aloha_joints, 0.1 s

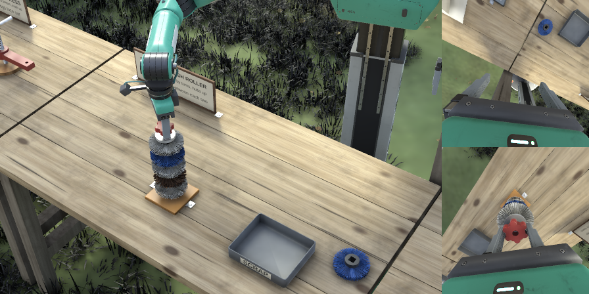R joints 40 59 -37 89 -114 96 72, 583 -495 278, 0 0 -100, -82 -58 0, 48. L joints 96 57 -84 122 99 -98 66, 475 249 486, 0 0 -100, 0 -100 0, 110. Torso joints 853. Camera 1862 149 1518, -69 -26 -68, -32 95 -3
[1.682, 0.998, -1.462, 2.130, 1.729, -1.709, 1.147, 1.00, 0.694, 1.030, -0.647, 1.556, -1.986, 1.675, 1.260, 0.43, 0.853]

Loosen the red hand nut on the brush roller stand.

[1.682, 0.998, -1.461, 2.131, 1.730, -1.710, 1.147, 1.00, 0.724, 1.051, -0.704, 1.557, -1.957, 1.646, 0.775, 0.34, 0.853]
